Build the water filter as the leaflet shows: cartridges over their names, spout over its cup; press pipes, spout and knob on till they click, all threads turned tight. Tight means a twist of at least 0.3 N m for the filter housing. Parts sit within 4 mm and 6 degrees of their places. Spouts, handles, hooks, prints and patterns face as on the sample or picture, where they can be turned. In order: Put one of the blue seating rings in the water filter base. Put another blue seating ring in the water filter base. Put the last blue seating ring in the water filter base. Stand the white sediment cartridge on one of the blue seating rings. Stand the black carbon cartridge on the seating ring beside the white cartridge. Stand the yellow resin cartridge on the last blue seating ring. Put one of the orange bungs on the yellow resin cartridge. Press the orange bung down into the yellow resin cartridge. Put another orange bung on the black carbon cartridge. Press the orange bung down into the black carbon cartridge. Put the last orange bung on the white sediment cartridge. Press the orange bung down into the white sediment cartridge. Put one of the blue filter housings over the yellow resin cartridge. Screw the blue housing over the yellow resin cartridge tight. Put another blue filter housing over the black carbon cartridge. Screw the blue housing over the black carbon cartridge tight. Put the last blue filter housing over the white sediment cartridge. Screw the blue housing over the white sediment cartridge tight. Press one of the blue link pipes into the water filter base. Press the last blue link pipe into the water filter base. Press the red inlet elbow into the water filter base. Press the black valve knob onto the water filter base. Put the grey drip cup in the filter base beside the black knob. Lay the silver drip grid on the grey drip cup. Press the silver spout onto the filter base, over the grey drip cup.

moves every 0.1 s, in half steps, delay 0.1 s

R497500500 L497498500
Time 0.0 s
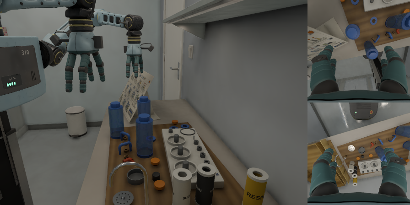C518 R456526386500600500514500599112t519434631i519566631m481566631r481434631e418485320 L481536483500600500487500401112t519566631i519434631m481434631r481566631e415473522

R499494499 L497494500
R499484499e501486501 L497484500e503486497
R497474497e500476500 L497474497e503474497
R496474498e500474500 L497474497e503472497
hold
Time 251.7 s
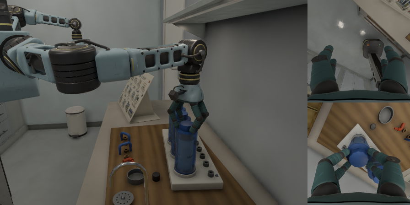C518 R529561390500600500417500556039t518472631i519528631m481528631r481473631e462512353 L386532564500600500567500426112t519566631i519434631m481434631r481566631e314469539

R497500500500356500500
R497500500500396500500
R497498500500440500500
hold
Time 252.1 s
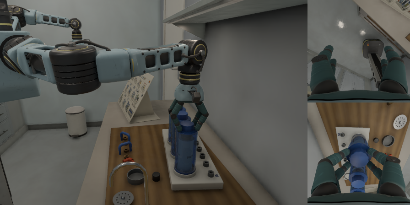C518 R529561390500600500401500488039t518472631i519528631m481528631r481473631e462512353 L386532564500600500567500426112t519566631i519434631m481434631r481566631e314469539

hold
hold
hold
R496498498499504499500t500510500i500495500m500490500r500510500
R496500498499510499500
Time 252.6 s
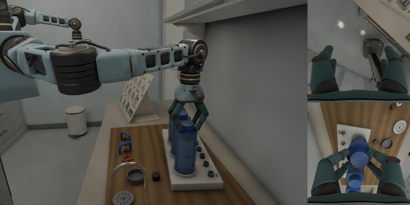C518 R529561390500600500402500482039t518473631i519527631m481528631r481473631e462512353 L386532564500600500567500426112t519566631i519434631m481434631r481566631e314469539

R496500498500518500500t500504500i500495500m500495500r500505500
R496500498500530500500t500498500i500495500m500501500r500504500
R497500500500554500500t500501500i500499500m500498500r500501500
R497500500500578500500t500507499i500493498m500491498r500509498
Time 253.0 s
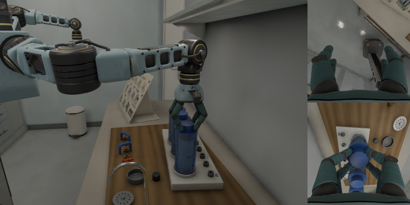C518 R529561390500600500400500492029t518477631i519523631m481522631r481479631e462512353 L386532564500600500567500426112t519566631i519434631m481434631r481566631e314469539

R497500500500608500500t500512497i500485495m500483495r500516495
R497500500501630499500t500514495i500480492m500479492r500521491
R497500500500646500500r500519492
R497500500500654500500i500481493
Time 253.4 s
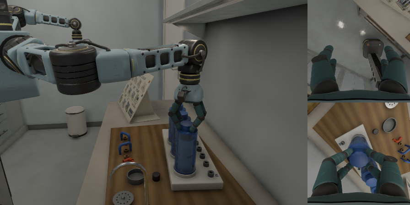C518 R529561390500600500413500549024t518481630i519521631m481520631r481482631e462512353 L386532564500600500567500426112t519566631i519434631m481434631r481566631e314469539

R497498500500656500500
R497498500500658500500m500482493
R497498500500656500500e501496499
R497498500500656500500
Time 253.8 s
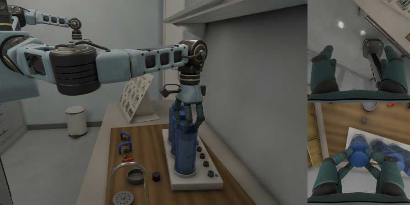C518 R529562389500600500479500598024t519481630i519521630m481519631r481482631e462512353 L386532564500600500567500426112t519566631i519434631m481434631r481566631e314469539

R496498501500656500500
R496498501501658499500
R496498501501658499500
R499498501501658499500
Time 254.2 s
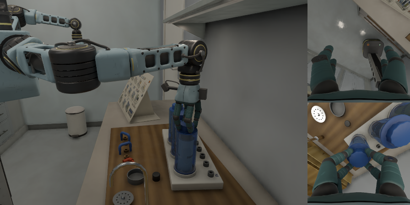C518 R529562389500600500560500580024t519481630i519521630m481519631r481482631e462511353 L386532564500600500567500426112t519566631i519434631m481434631r481566631e314469539

R499498501500656500500
R499498501500656500500
R499498501500656500500
R499498501501658499500
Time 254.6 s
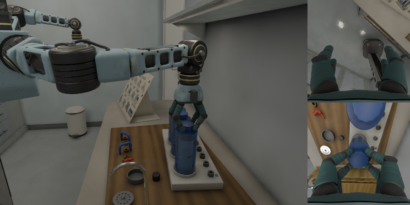C518 R529562389500600500600500507024t519480630i519521630m481519631r481482631e462512353 L386532564500600500567500426112t519566631i519434631m481434631r481566631e314469539

R499498501501658499500
R499498501501658499500
R500498500501656499500
R500498500500656500500
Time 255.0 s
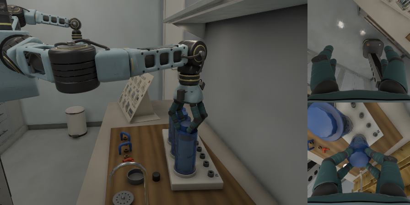C518 R529562390500600500570500428024t519481630i519521630m481519631r481482631e462511353 L386532564500600500567500426112t519566631i519434631m481434631r481566631e314469539

R500498500500656500500
R500498500500658500500
R500498500499658499500
R500498500499652499500
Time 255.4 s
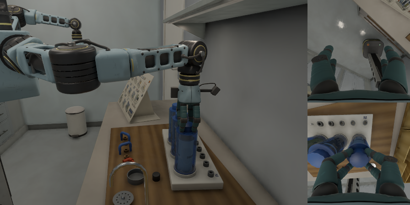C518 R529562390500600500492500400024t519481630i519521630m481519631r481482631e462512353 L386532564500600500567500426112t519566631i519434631m481434631r481566631e314469539

R499498499499622499500
R499498499501586499500t500509497i500486495m500486495r500514495
R499498499501542499500t500503500i500495499m500495499r500505499
R499498499500508500500t500499500i500501500m500501500r500499500
